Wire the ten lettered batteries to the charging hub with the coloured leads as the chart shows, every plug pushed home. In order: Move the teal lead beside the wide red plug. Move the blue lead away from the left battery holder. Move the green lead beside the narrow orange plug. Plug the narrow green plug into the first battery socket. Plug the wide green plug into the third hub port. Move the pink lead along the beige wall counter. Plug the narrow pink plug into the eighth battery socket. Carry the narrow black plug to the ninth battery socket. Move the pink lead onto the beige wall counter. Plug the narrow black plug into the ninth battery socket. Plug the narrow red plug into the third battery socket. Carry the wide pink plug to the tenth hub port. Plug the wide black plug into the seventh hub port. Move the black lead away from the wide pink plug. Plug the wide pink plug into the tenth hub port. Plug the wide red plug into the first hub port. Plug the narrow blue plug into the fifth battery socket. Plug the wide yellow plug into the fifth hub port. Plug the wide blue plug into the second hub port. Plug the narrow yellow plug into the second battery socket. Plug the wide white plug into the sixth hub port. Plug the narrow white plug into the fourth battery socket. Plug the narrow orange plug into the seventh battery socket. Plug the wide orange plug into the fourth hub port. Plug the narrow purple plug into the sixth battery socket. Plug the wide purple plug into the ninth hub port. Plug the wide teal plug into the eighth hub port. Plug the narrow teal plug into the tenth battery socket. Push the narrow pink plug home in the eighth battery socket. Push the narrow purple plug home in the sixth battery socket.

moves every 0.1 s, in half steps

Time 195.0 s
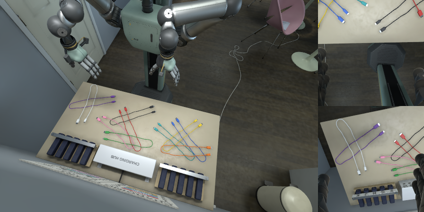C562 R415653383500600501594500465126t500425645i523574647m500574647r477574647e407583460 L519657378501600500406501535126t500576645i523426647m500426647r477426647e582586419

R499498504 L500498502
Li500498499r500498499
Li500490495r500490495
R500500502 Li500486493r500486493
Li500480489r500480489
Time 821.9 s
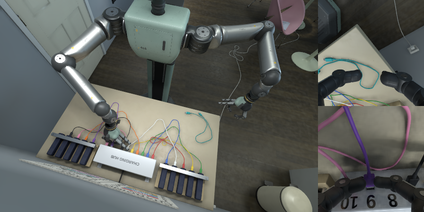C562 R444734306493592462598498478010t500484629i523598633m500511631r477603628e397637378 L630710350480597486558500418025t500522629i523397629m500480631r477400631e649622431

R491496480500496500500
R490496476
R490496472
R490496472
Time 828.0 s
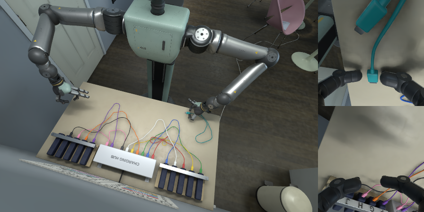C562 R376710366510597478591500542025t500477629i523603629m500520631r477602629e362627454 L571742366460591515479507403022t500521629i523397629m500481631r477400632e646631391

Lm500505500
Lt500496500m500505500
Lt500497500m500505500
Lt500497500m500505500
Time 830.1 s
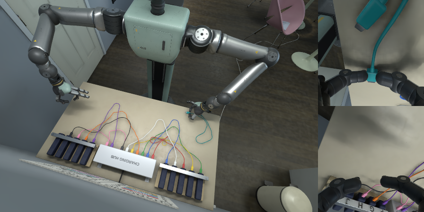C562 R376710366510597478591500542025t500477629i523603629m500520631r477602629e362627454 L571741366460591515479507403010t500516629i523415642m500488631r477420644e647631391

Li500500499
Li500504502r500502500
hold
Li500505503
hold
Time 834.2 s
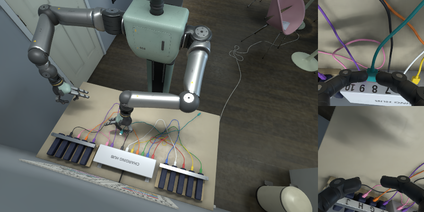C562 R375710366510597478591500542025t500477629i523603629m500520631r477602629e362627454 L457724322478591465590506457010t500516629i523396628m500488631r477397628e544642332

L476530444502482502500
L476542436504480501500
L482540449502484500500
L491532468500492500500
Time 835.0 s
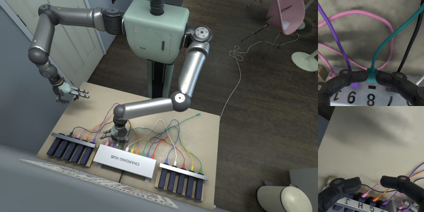C562 R375710366510597478591500542025t500477629i523603629m500520631r477602629e362627454 L452734309482591464595507469010t500516629i523396628m500488631r477397628e536647336

hold
hold
L501496494499498494500
L500494486500496490500
L498496484
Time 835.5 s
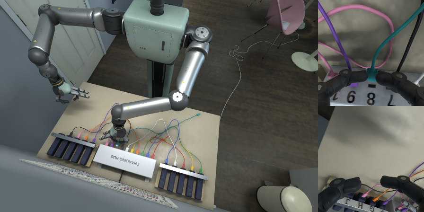C562 R375710366510597478591500542025t500477629i523603629m500520631r477602629e362627454 L451733307486592463596503471010t500516629i523396628m500488631r477397628e532646337

L500498486500500498500
L502498488
L502496490
L498496488
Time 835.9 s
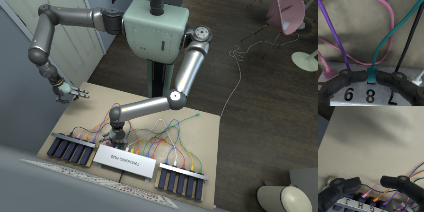C562 R375710366510597478591500542025t500477629i523603629m500520631r477602629e362627454 L451733304487592464596502471010t500516629i523396628m500488631r477397628e531646337

L497496483498500500500
L497496477
L496496473
L496498475
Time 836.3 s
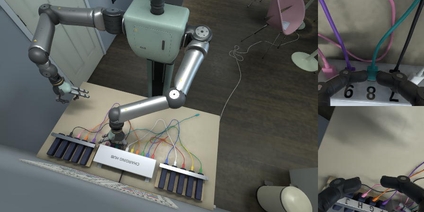C562 R376710366510597478591500542025t500477629i523603629m500520631r477602629e362627454 L450733302488592463596501471010t500516629i523396628m500488631r477397628e529646338

L497498481
hold
L500498490
L501498494
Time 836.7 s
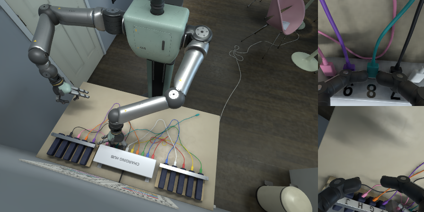C562 R376710366510597478591500542025t500477629i523603629m500520631r477602629e362627453 L450733300487592463595501470010t500516629i523396628m500489631r477396628e529646338

L502498498500498500500
hold
hold
hold
Lt500495497m500507496
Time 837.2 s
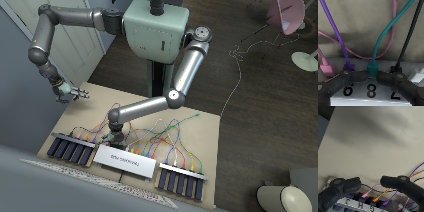C562 R375710366510597478591500542025t500477629i523603629m500520631r477602629e362627454 L450733301488592463595501470010t500516629i523396628m500489631r477396628e529645338

Lt500500499m500501500
L502498500t500501500m500499500
Lt500501500
Lt500501500m500498500
Lt500502500m500498500
Lt500506500m500495500
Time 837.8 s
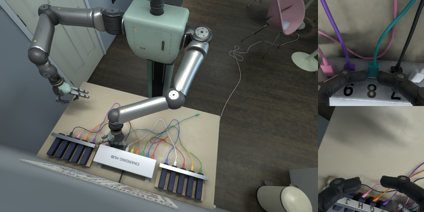C562 R375710366510597478591500542025t500477629i523603629m500520631r477602629e362627454 L450733301488592463595501470012t500517629i523396628m500487631r477396628e529645338

Lt500506500
Lt500506500
Lt500505500m500497500
hold
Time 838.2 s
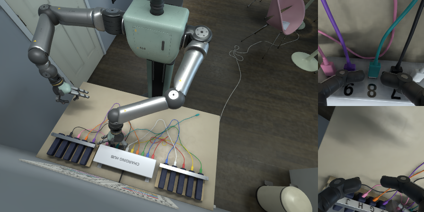C562 R375710366510597478591500542025t500477629i523603629m500520631r477602629e362627454 L450733301488592463595501470021t500522628i523396628m500484630r477396628e529645338

Lt500503501
Lm500498501
Lt500502502
L504500503502498500500m500499501
L506502511504498501500t500501502e496498501
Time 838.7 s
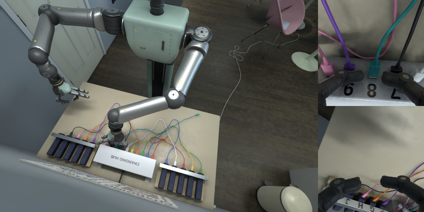C562 R375710366510597478591500542025t500477629i523603629m500520631r477602629e362627454 L450733301488592463596501470023t500524628i523396628m500483630r477396627e529645338

L509504518508498501500e498498500
L509504522512498500500t500500501
L508504524512498500500t500500501
L507504521t500499501
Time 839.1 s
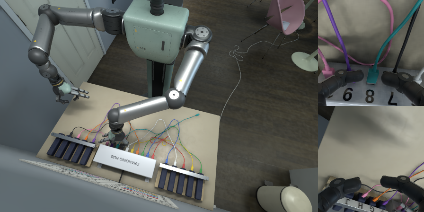C562 R375710366510597478591500542025t500477629i523603629m500520631r477602629e362627454 L451733304489595470596503472023t500523629i523396628m500482631r477396628e529645338

L506502515504500501500m500501500
Lt500497500m500499500
Lt500497499i500501501r500501501
Lm500499500
hold
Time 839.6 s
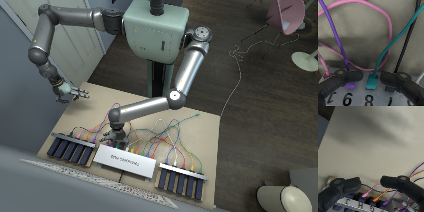C562 R375710366510597478591500542025t500477629i523603629m500520631r477602629e362627454 L452734306489595472596503472021t500521629i523397629m500482631r477397628e530646337

hold
hold
hold
L504496501
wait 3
L506502499t500497500m500504499
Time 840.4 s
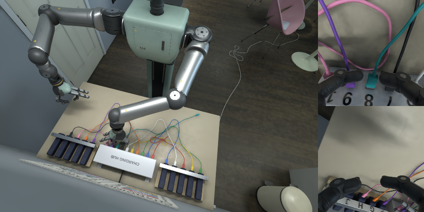C562 R375710366510597478591500542025t500477629i523603629m500520631r477602629e362627454 L452734306489595472596503472021t500520629i523397629m500482631r477397629e530645337

L509506495498500500500t500495500m500506499
Lm500505500
Lt500496500m500505500
L502500500t500497500
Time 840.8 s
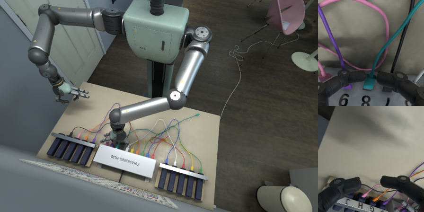C562 R375710366510597478591500542025t500477629i523603629m500520631r477602629e362627454 L453735305489595471596503472012t500516629i523397629m500487631r477397629e531646337

Lt500497500
L502500502t500501500
Lt500497498i500502501m500507497r500503503
L500498502t500493495i500504504m500514492r500505504
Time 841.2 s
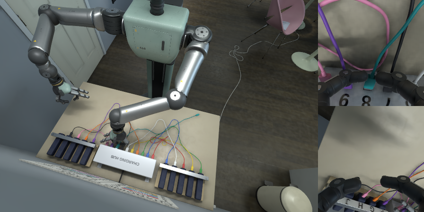C562 R375710366510597478591500542025t500477629i523603629m500520631r477602629e362627454 L452735305489595471596503472009t500515629i523398630m500489630r477397629e530646337

L498496502t500489493i500506505m500518488r500506505
L496496499t500491495i500506505m500514492r500506505
L494496497t500495498i500506505m500508496r500506505
L497496491t500496499i500506505m500506498r500506505
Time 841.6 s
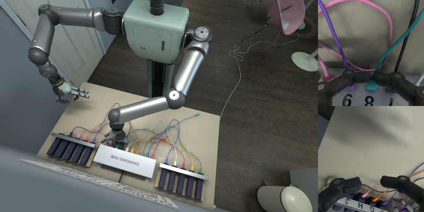C562 R375710366510597478591500542025t500477629i523603629m500520631r477602629e362627454 L451735306489595471596503472003t500513628i523404635m500493629r477404635e529646338

L498496486i500507505r500507505
L497496481m500502500r500507504
L497498479t500498500i500503502m500501500r500506504
L498500484i500501501m500500501r500504502
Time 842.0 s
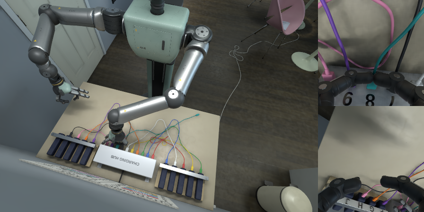C562 R376710366510597478591500542025t500477629i523603629m500520631r477602629e362627454 L451734305489595471596503472000t500512627i523411640m500496628r477412640e528646338

L498498484t500499501i500499499m500499501
Li500497498r500499499
L500498484t500500501i500494495m500498502r500495497
L502498488i500491494r500493495
